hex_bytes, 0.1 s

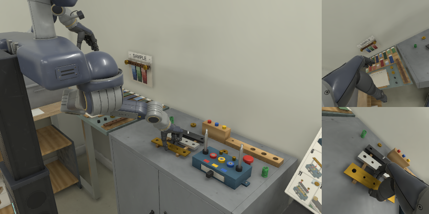R 28 632 1020, 0 100 0, 66 0 75, 34, tips 15 22 124, 24 71 125, 6 71 125, -9 40 59, -21 40 54. L -352 252 1257, 0 100 -1, -54 0 -84, 96, tips 15 12 123, 21 -106 124, 4 -106 125, -13 -107 122, -28 -104 102. Base. Camera 1555, -1 40 92, 100 2 0

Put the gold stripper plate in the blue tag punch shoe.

7FF8017B3800800800CDA80080080080080080080080080080180D7ED8008037F1800800800800800800000800800800800800800800800800800800800800800800800800800
